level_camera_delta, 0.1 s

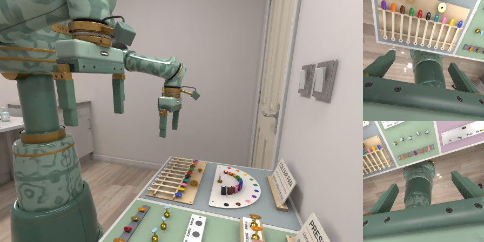R -158 68 350, 0 100 0, -34 0 -94, 110. L -41 186 649, -6 100 -3, -30 -4 -95, 110. Base. Camera 366, 0 23 97, 100 -2 0

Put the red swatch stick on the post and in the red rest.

R500500500 L510530498499499499500 B500500500
